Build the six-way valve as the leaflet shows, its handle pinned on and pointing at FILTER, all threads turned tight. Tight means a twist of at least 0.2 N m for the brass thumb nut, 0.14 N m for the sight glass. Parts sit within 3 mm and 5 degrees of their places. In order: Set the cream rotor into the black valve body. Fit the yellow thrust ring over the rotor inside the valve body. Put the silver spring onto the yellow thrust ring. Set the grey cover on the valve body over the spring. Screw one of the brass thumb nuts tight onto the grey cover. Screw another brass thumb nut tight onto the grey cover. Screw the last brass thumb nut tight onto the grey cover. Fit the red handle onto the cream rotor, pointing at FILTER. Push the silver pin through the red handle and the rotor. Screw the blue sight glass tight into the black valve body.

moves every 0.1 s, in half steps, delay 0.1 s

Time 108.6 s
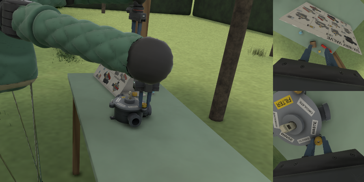C521 R519628534500600500600500500024e507541412 L504567660500600500440500580043e388523709

R498498501502614499500e507500506
R498498501502612499500
R498498501502616499500
R498498501502614499500
R498498501502614499500
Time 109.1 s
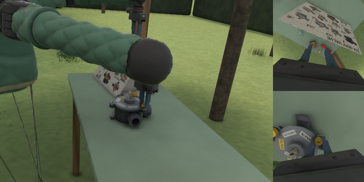C521 R519628534500600500551500414024e507542412 L505567660500600500440500580043e388523709

R498498501502612499500e507502512
R498498501502614499500
R498498501502614499500
R498498501502616499500
R498498501502614499500e506504509
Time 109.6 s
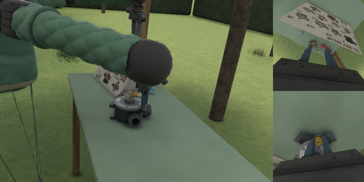C521 R519628534500600500454500411024e507543412 L504567660500600500440500580043e388523709

R498498501502614499500
R498498501502600499511
R498498501502522499500
R498496501502442499500e506498510
R496496500499396498500
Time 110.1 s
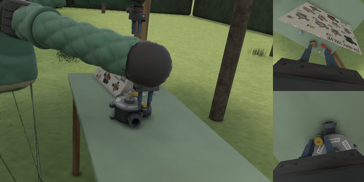C521 R519628534500600500411500454035e507543411 L505567660500600500440500580043e388523709

R496496500499384498500
R496498500500388500500
R498496501500388500500e509498511
R498496501499386498500
R498496501499386498500
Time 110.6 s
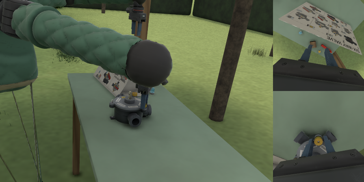C521 R519628534500600500493500400035e507542412 L504567660500600500440500580043e388523709

R497496499500386500500
R497496499500388500500e507494508
R498496501500384500500
R496496502499386498500
R496498500499388498500
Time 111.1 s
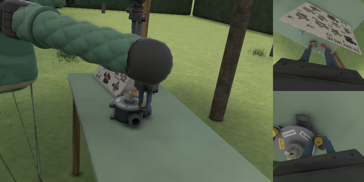C521 R519628534500600500582500443035e507542412 L504567660500600500440500580043e388523709

R497498499500386500500e507496508
R498496501500384500500
R498496501500386500500
R496498500499386498500
R497498499499388498500e508496510
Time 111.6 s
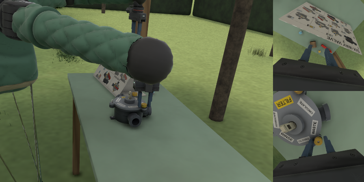C521 R519628534500600501591500541035e507541411 L504567660500600500440500580043e388523709

R498496501500388500500
R498496501500386500500
R496496502499386498500
R496496502499384498500
R496498500497388499500e512492513
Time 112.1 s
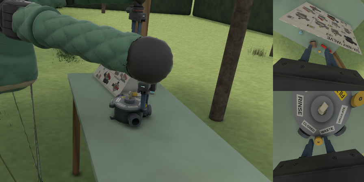C521 R519628534501600501512499599035e507541412 L504567660500600500440500580043e388523709

R497498499498388501500
R498496501500388500500
R498496501500386500500
R497496499499384498500
R497496499499394498500e509496511
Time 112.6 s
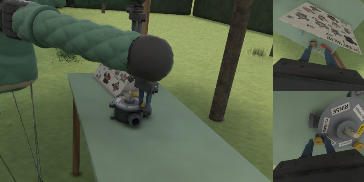C521 R519628534500600501421500561035e507540412 L504567660500600500440500580043e388523709

R496498502500434500500
R496496502500472500500
hold
hold
R498498501500548500482
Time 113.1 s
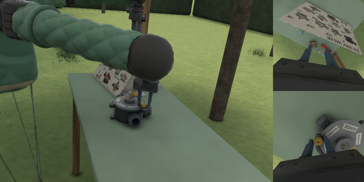C521 R519628534500600501403500525035e507539412 L504567660500600500440500580043e388523709

R498498501500592500500
R497496499500612500500
R497496499500612500500e508498510
R496496500500614500500
R496496500501616502500
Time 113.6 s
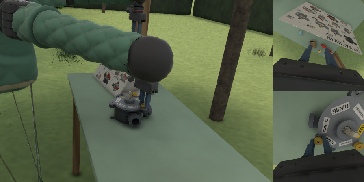C521 R519628534501600500454500589026e507540412 L505567660500600500440500580043e388523709

R496496500501612502500
R496496500501614502500
R496496500501614502500e507504512
R496496502501614502500
R496496502501614502500
